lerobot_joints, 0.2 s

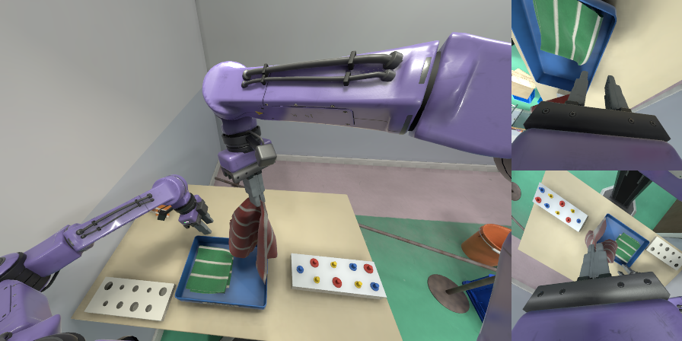R joints 151 0 56 86 21 -117 57, 357 14 1235, -24 -21 -95, -65 76 0, 2. L joints 48 64 123 118 -64 -95 -8, 430 197 957, -3 -34 -94, 99 9 -7, 33. Torso joints 817. Base. Head 3 44. Camera 132 5 1536, 72 4 -70, 5 -100 0
{"right_j1.pos": 151.4, "right_j2.pos": -0.4, "right_j3.pos": 56.2, "right_j4.pos": 86.3, "right_j5.pos": 21.3, "right_j6.pos": -117.3, "right_j7.pos": 56.7, "right_grip.pos": 2, "left_j1.pos": 48.0, "left_j2.pos": 64.3, "left_j3.pos": 123.3, "left_j4.pos": 117.8, "left_j5.pos": -63.9, "left_j6.pos": -95.1, "left_j7.pos": -8.4, "left_grip.pos": 35, "t1.pos": 816.5, "forward.pos": 0.0, "left.pos": 0.0, "turn_left.pos": 0.0, "pan.pos": 3.1, "tilt.pos": 44.0}

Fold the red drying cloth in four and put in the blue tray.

{"right_j1.pos": 151.5, "right_j2.pos": -0.7, "right_j3.pos": 53.7, "right_j4.pos": 80.5, "right_j5.pos": 28.9, "right_j6.pos": -129.8, "right_j7.pos": 58.7, "right_grip.pos": 0, "left_j1.pos": 45.7, "left_j2.pos": 67.0, "left_j3.pos": 124.2, "left_j4.pos": 121.5, "left_j5.pos": -68.7, "left_j6.pos": -82.7, "left_j7.pos": -10.8, "left_grip.pos": 35, "t1.pos": 817.0, "forward.pos": 0.0, "left.pos": 0.0, "turn_left.pos": 0.0, "pan.pos": 3.1, "tilt.pos": 44.0}
